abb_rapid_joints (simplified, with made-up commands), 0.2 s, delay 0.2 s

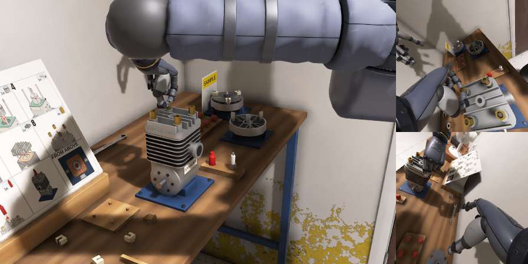R joints 107 57 -112 75 130 -61 -54, 601 -327 1092, 0 0 -100, 48 88 0, 96, tips 15 -12 123, 24 104 125, 7 106 125, -10 40 66, -21 39 59. L joints 93 18 -105 88 117 -44 -38, 496 -66 1001, 0 0 -100, 8 100 0, 3, tips 20 -34 107, 18 -58 109, 6 -45 63, -10 -43 56, -22 -42 50. Torso joints 754. Base. Camera 176 841 1380, 24 -88 -42, -97 -25 -1
T_ROB_R: MoveAbsJ [106.9,56.7,-111.7,74.8,130.0,-60.9,-54.1], v10, fine, tool0;
T_ROB_R: g_MoveTo 96.0;
T_ROB_R: Set_thumb [15.3,-12.1,122.7];
T_ROB_R: Set_index [23.6,103.6,125.1];
T_ROB_R: Set_middle [6.5,105.8,125.3];
T_ROB_R: Set_ring [-9.8,40.4,65.9];
T_ROB_R: Set_little [-21.0,39.3,59.4];
T_ROB_L: MoveAbsJ [93.1,18.3,-105.4,87.5,116.5,-43.8,-38.2], v10, fine, tool0;
T_ROB_L: g_MoveTo 2.5;
T_ROB_L: Set_thumb [20.0,-34.2,106.7];
T_ROB_L: Set_index [18.2,-58.1,109.1];
T_ROB_L: Set_middle [6.4,-45.3,63.0];
T_ROB_L: Set_ring [-10.2,-42.7,55.6];
T_ROB_L: Set_little [-22.0,-42.0,50.5];
Set_torso [753.6];
Set_base [0.0,0.0,0.0];

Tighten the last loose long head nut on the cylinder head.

T_ROB_R: Set_thumb [15.2,-12.2,122.7];
T_ROB_R: Set_index [23.7,105.3,124.4];
T_ROB_R: Set_middle [6.6,106.0,125.3];
T_ROB_R: Set_ring [-9.8,40.5,66.0];
T_ROB_R: Set_little [-20.6,39.3,59.3];
T_ROB_L: MoveAbsJ [93.1,18.3,-105.5,87.6,116.3,-44.0,-38.2], v10, fine, tool0;
T_ROB_L: g_MoveTo 9.8;
T_ROB_L: Set_thumb [20.1,-28.4,107.5];
T_ROB_L: Set_index [17.1,-62.9,109.3];
T_ROB_L: Set_middle [6.4,-45.4,63.1];
T_ROB_L: Set_ring [-10.3,-42.9,55.3];
T_ROB_L: Set_little [-21.6,-42.0,50.5];
Set_base [0.1,0.0,0.0];
